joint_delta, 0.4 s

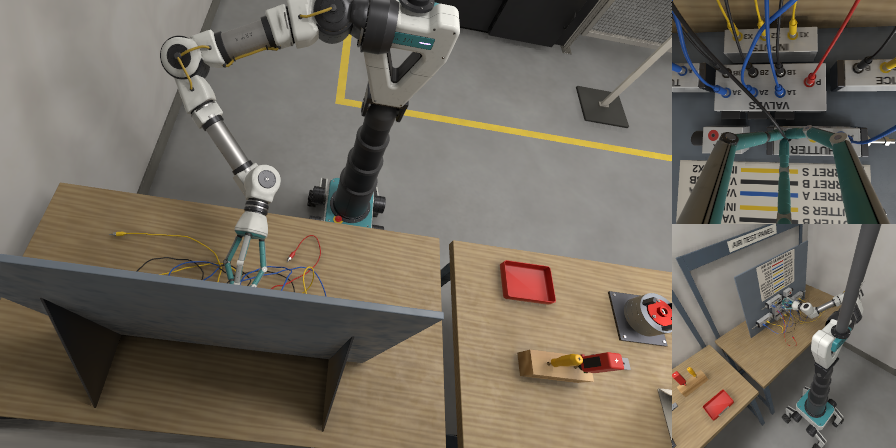R joints 51 70 -91 110 -32 -48 54, 670 -335 1042, 96 -4 -27, 17 86 48, 4, tips 0 -6 199, 7 5 198, -9 6 198. Torso joints 465. Base. Camera 907 -191 1964, -45 7 -89, -10 99 13

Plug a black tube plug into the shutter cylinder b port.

R504500501503510501492504t500514494i483489491m518490492 B500500500
